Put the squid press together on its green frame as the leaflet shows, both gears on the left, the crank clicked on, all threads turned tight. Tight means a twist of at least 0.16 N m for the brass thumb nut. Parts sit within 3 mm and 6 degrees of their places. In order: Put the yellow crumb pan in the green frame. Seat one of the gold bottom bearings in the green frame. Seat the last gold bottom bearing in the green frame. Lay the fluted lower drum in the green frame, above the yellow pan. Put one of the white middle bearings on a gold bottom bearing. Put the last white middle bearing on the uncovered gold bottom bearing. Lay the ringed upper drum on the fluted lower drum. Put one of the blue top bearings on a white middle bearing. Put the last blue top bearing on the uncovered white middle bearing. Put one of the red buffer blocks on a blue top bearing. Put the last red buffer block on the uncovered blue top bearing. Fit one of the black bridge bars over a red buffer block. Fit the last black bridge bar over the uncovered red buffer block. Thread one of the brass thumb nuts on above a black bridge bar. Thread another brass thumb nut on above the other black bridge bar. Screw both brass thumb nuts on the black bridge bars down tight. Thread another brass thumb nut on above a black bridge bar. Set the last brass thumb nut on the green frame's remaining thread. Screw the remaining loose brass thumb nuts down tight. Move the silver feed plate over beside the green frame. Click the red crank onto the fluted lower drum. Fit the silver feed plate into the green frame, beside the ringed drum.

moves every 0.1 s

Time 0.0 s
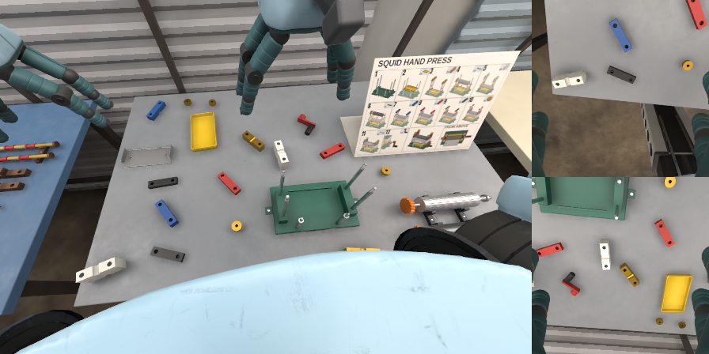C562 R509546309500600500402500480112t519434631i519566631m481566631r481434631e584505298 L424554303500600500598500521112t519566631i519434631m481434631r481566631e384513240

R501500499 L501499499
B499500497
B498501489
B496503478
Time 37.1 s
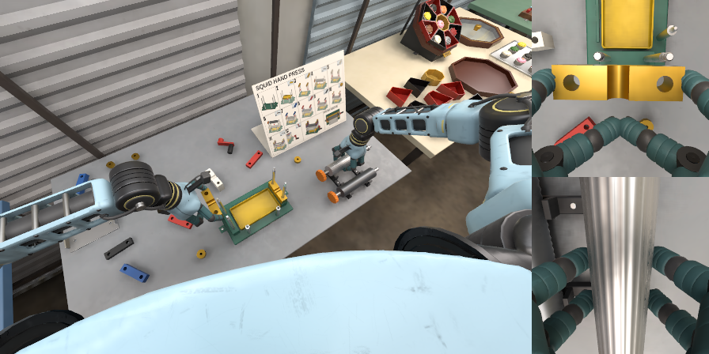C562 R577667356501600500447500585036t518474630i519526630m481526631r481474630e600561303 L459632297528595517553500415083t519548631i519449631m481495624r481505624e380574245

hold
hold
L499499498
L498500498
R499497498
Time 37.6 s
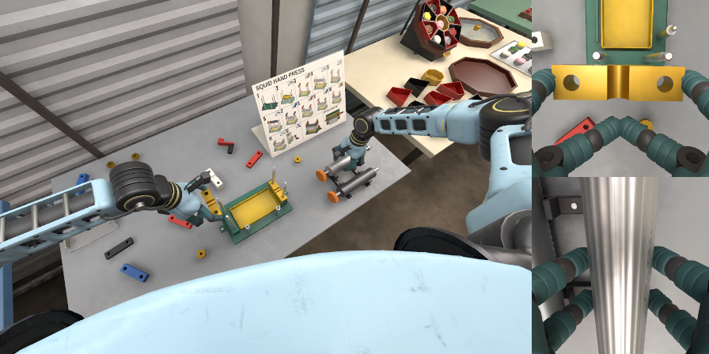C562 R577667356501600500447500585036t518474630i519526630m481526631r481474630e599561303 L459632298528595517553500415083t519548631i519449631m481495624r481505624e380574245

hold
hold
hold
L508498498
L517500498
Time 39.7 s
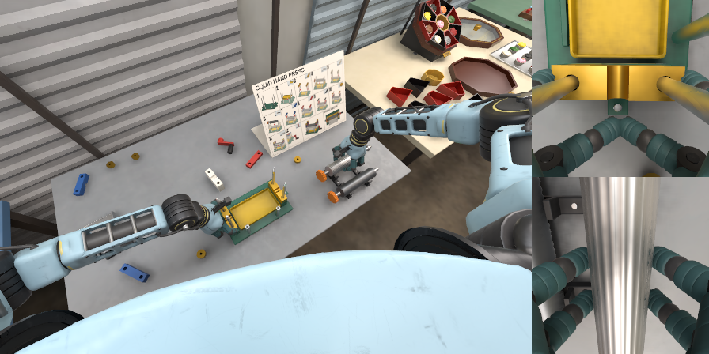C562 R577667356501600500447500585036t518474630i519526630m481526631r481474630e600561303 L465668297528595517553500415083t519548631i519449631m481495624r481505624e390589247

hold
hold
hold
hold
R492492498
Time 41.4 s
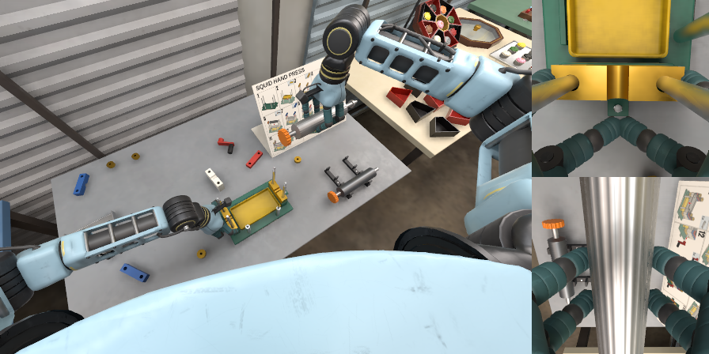C562 R537606352500600500447500585036t518474630i519526630m481526631r481474630e598556306 L465669297528595517553500415083t518548631i519449631m481495624r481505624e391590247

hold
hold
hold
L499500498t500482500i500528499m500509496r500491496
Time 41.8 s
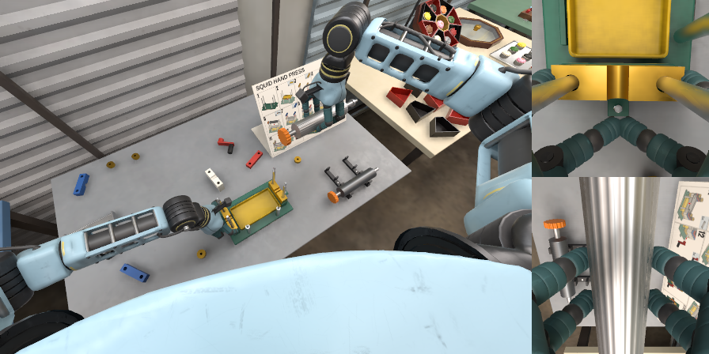C562 R537605352500600500447500585036t518474630i519526630m481526631r481474630e598556306 L465669297528595517553500415083t518548631i519449631m481495624r481505624e391590247

Lt500498500i500503500m500501499r500499499
Lt500502500i500498500m500498500r500502500
Lt500504500i500496500m500496500r500504500
Lt500509500i500492500m500485503r500515503
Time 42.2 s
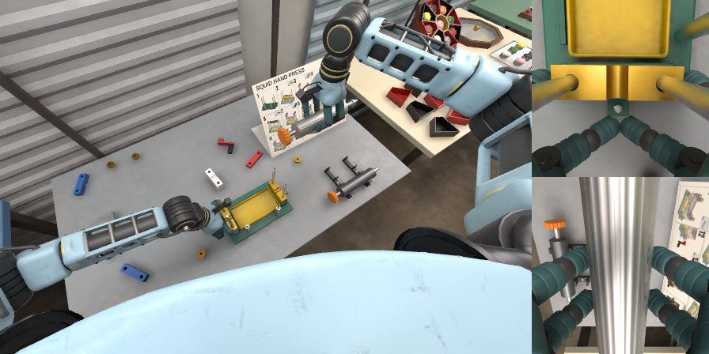C562 R537605352500600500447500585036t518474630i519526630m481526631r481474630e597556306 L465669297528594517553500415090t518551631i519445630m481492625r481508625e391590247

L500499499t500518500i500486500m500459507r500541507
Lt500513500i500489500m500456506r500544506
Lt500504500i500495500m500464503r500537503
Lt500494500i500503500m500479499
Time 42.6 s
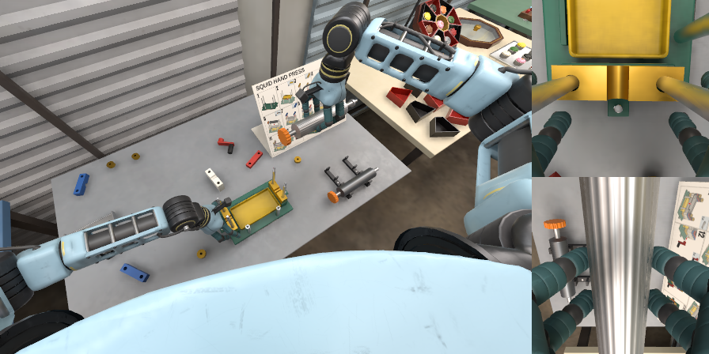C562 R537605352500600500447500585036t518474630i519526630m481526631r481474630e597556306 L465669297528594517553500415112t518564631i519434631m481449632r481551632e391590247

Lt500493500i500507500m500490499r500510499
Li500508501
Li500505500
R496499495 L498495497
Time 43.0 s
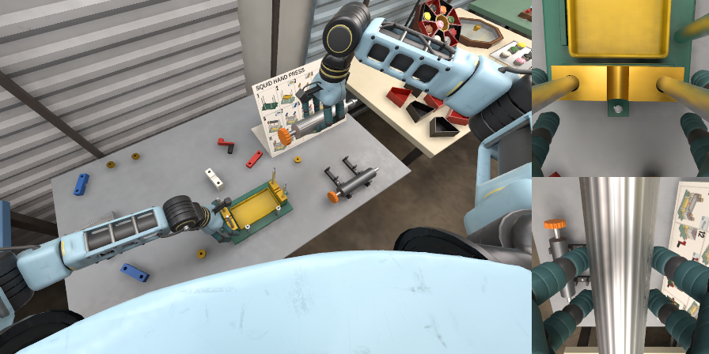C562 R537605352500600500447500585036t518474630i519526630m481526631r481474630e597556306 L465669297528594517553500415100t518558631i519441631m481443631r481557631e391590247

R487504488 L497487495m500499500r500501500
R474510477 L492478493t500499500i500501500m500500501r500499500
R460517465 L484469490i500501500m500501500r500499500
R449521456 L473471489498494500500t500497501i500505501m500505501r500496501
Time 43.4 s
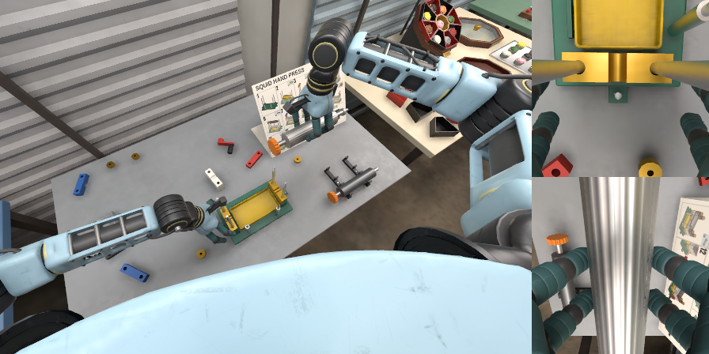C562 R530609347500600500447500585036t518474630i519526630m481526631r481474630e595558307 L463663296528594517553500415099t518557631i519442631m481443631r481557631e387586245

R442524450 L463482489494484499500t500488502i500519502m500519502r500482502
R438525447500500501500e466517515 L458494490491472498500t500495500i500505500m500504500r500496500
R438527446e459518515 L458501492488464498500t500501499i500499499m500499499r500501499
R438527447e454519514 L461504495487458498500t500495500i500508500m500508500r500492500
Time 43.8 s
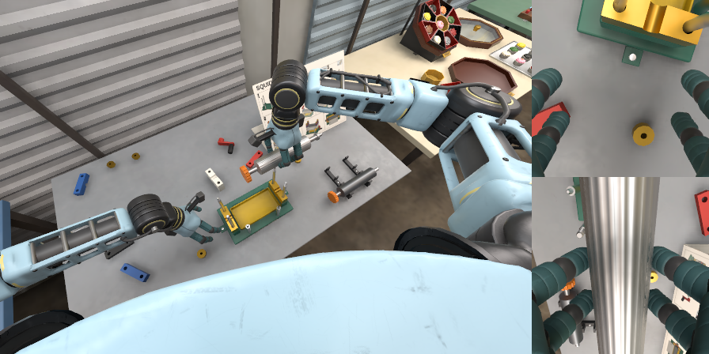C562 R509619329501600500447500585036t518474630i519526630m481526631r481474630e585564312 L449659293525596516576491436086t518552631i519449632m481450632r481550632e382580239

R440530447e449522511 L464504497486456498500t500498499i500500499m500500499r500500499
R445533452e451524506 L466503499486454499500t500494500i500509500m500508500r500491500
R457538462e459524501 L468502501487454499500t500499499i500499499m500499499r500501499
R471542473e471523497 L470500502488454499500t500499500i500501500m500500499r500499500
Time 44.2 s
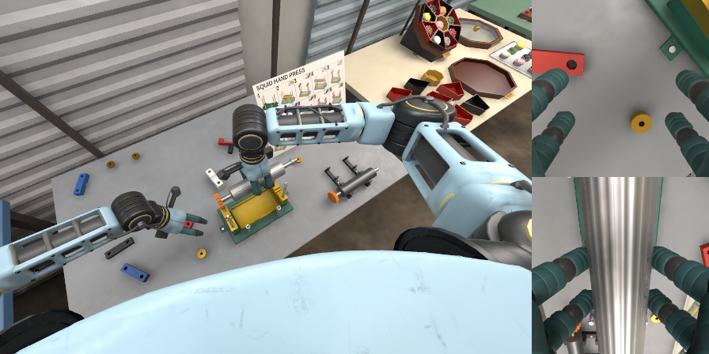C562 R492631315501600500447500585036t518474630i519526630m481526631r481474630e570572315 L438660293519597512597483483075t518547631i519455631m481455632r481545632e380577235

R485545485e483521494 L472498504489454500500t500489500i500515499m500514499r500486499
R495546493e491519493 L473497506489453501500t500495500i500504500m500504500r500496500
R500546497e495518492 L475495508490453501500t500500499i500500499m500501500r500501500
R502545499e496517492 L475493510491453501500t500493499i500509499m500510499r500491499
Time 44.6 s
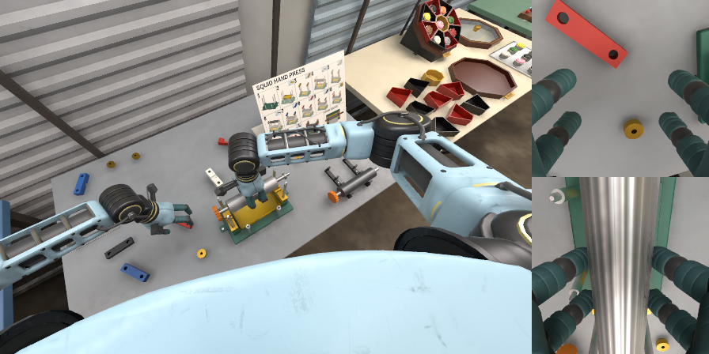C562 R489645313500600500447500585036t518474630i519526630m481526631r481474630e565579312 L430660295514599509594483530064t518541631i519461631m481461631r481539632e379576234

R502541499e496516492 L476491511491453501500t500497500i500501500m500501500r500499500
R502532500e497513493 L476490512492453502500t500494500i500503500m500503499r500496499
R502519499e498508496 L477489513492453502500i500499500m500499500
Re500503498 L476491513493453503500t500497500i500504500m500505500r500496500
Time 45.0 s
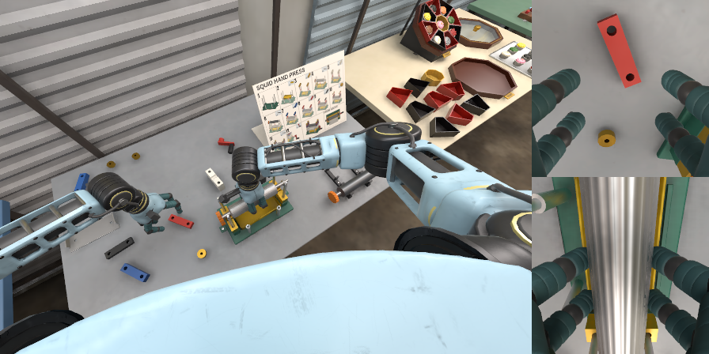C562 R489657313500600500447500585036t518474630i519526630m481526631r481474630e563583310 L421656300509599505560491579056t518536631i519464631m481464631r481536631e379575235

L474494512494453503500t500490499i500518497m500518497r500483497
L472499508495453504500t500499500i500502500m500502500r500498500
L471507502495454504500t500490499i500514498m500513498r500486498
L472513496496458504500t500500501i500495501m500495501r500504501
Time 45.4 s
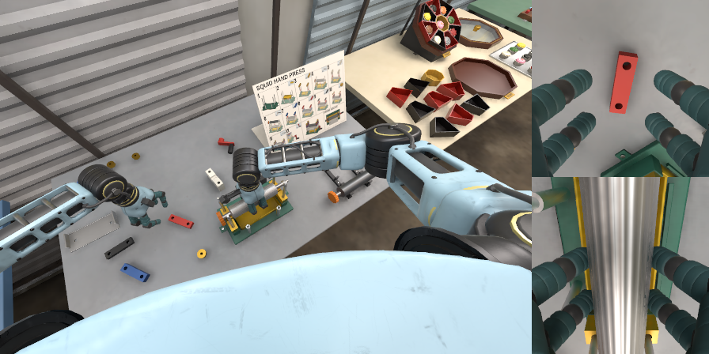C562 R489658313500600500447500585036t518474630i519526630m481526631r481474630e563584310 L411657302503600502512498599038t518529630i519474630m481475630r481526630e380576235

L476516493497465504500e500501499
L482514492498474503500t500503501
Lt500502500
hold
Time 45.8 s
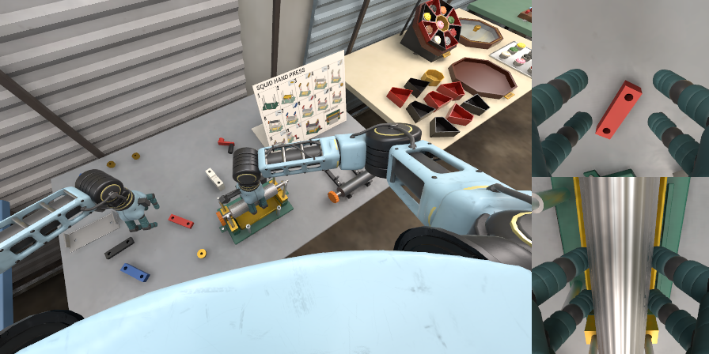C562 R489658313500600500447500585036t518474630i519526630m481526631r481474630e564584310 L405661300500600500485500599045t518531631i519469631m481470631r481530631e380576235

hold
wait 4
R502498500 L502499500
L503498500
hold
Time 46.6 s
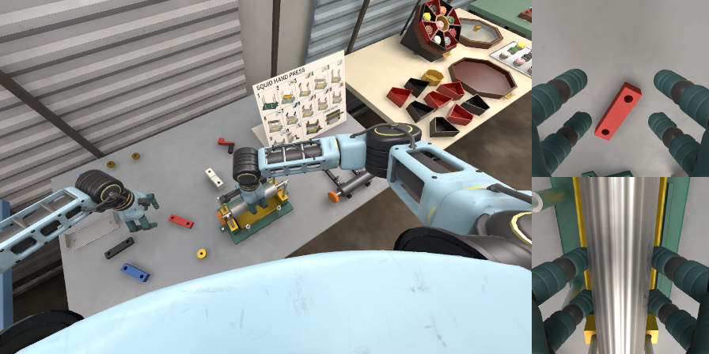C562 R489658313500600500447500585036t518474630i519526630m481526631r481474630e564584310 L405661300500600500484500599046t518531631i519469631m481469631r481531631e380576235

R502497499
hold
hold
hold
R501503499
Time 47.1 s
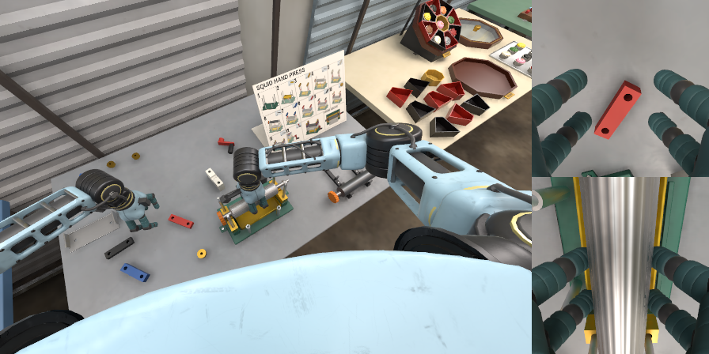C562 R490658313500600500447500585036t518474630i519526630m481526631r481474630e564584310 L405661300500600500484500599046t518531631i519469631m481469631r481531631e380576235

R501509499
R501514499
R501515499
R501515499
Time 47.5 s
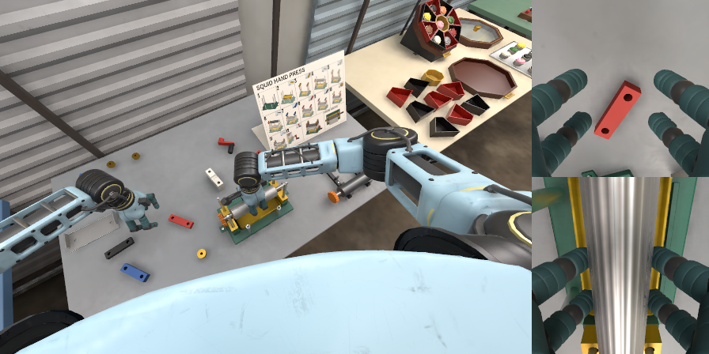C562 R490663313500600500447500585036t518474630i519526630m481526631r481474630e563585309 L405661300500600500484500599046t518531631i519469631m481469631r481531631e380576235

R501514499501500500500
R501509499
hold
hold
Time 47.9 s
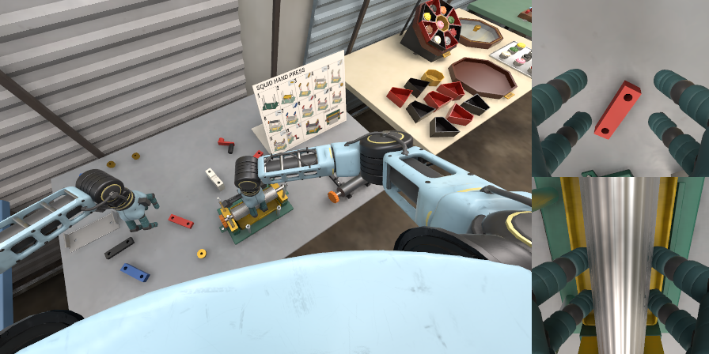C562 R490667313500600500447500585036t518474630i519526630m481526631r481474630e562587308 L405661300500600500484500599046t518531631i519469631m481469631r481531631e380576235

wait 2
R501500499t500511498i500479493m500478493r500521494
Rt500501500i500500499m500500501r500500501
Rt500498500i500502500m500502500r500498500
Rt500496500i500504500m500504500r500496500
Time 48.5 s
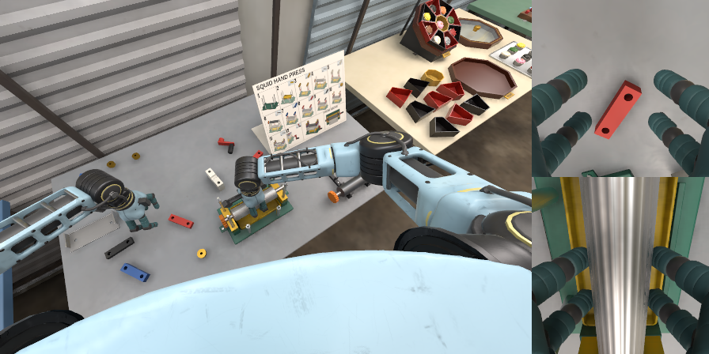C562 R489667313500600501447500585040t518472631i519528630m481528631r481472631e562587308 L405661301500600500484500599046t518531631i519469631m481469631r481531631e380576235

Rt500493500i500506500m500507499r500493499
Rt500493501i500507501m500507500r500493500
Rt500496500i500505500m500505500r500495500
R502499499m500502500r500498500
